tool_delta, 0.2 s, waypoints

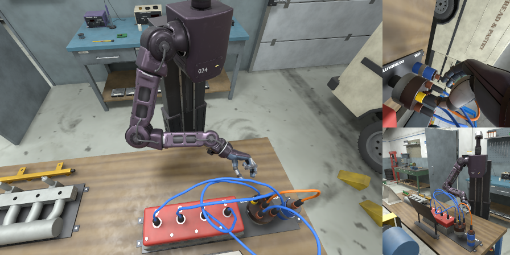R 211 627 275, 30 44 -85, 94 1 34, 30, tips 13 18 104, 20 60 105, 5 60 105, -8 34 55, -18 33 50. Base. Camera 803, 0 77 64, 100 1 0

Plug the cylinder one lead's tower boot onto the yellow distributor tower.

R504500454500500500501t500499500i500500500m500500500r500500500l500500500
